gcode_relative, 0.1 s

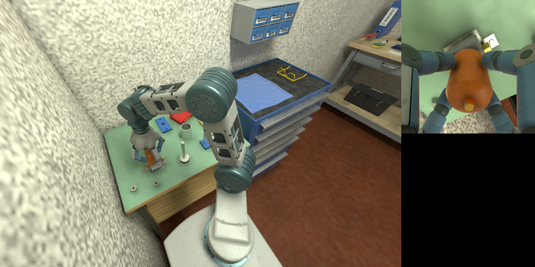R 473 131 941, 0 1 -100, -96 -29 0, 51, tips 0 -34 156, 35 0 157, 0 36 157, -35 0 157. Base. Camera 10 127 1533, 59 -31 -74, -46 -89 0

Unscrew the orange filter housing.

G91 G1 X0.8 Y0.1 Z-0.2 A0.0 B-0.1 C-2.5 S52.8
